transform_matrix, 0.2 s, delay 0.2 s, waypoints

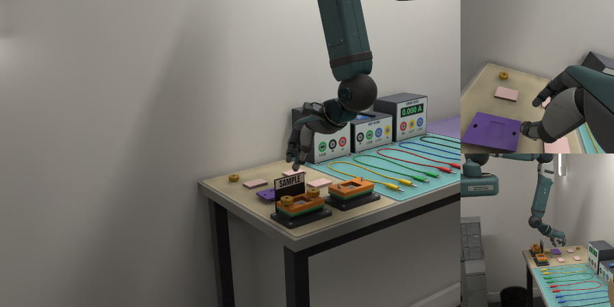R 510 45 73, 25 32 -91, 92 -38 12, 17, tips 15 24 124, 15 69 125, 6 43 74. Camera -325 759 430, 80 -52 -29, -56 -82 -8
matrix: 0.313 0.916 0.252 0.510 0.866 -0.384 0.320 0.045 0.390 0.118 -0.913 0.073; gripper: 0.017; thumb: 0.015 0.024 0.124; index: 0.015 0.069 0.125; middle: 0.006 0.043 0.074

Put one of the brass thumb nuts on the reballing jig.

matrix: 0.380 0.813 0.441 0.606 0.626 -0.577 0.525 0.083 0.681 0.077 -0.728 0.073; gripper: 0.019; thumb: 0.015 0.023 0.124; index: 0.015 0.071 0.125
